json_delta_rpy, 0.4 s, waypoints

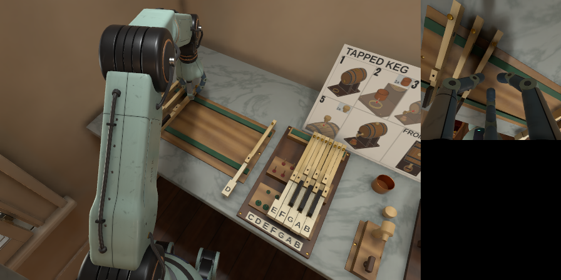R 575 25 68, -1 0 -100, -39 -92 1, 26, tips 0 -22 147, 18 10 147, -18 11 147. Base. Camera -52 -169 743, 54 12 -84, 17 -98 -2

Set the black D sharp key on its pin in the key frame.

{"arm": {"position": {"x": 9.7, "y": 18.8, "z": -7.4}, "rotation": {"roll": 0.2, "pitch": -0.3, "yaw": 0.0}, "thumb": {"thumb_x": 0.0, "thumb_y": 0.2, "thumb_z": 0.1}, "index": {"index_x": 0.0, "index_y": 0.2, "index_z": 0.3}, "middle": {"middle_x": -0.5, "middle_y": 0.3, "middle_z": 0.2}}, "base": {"forward": -0.2, "left": 0.0, "turn_left": 0.0}}
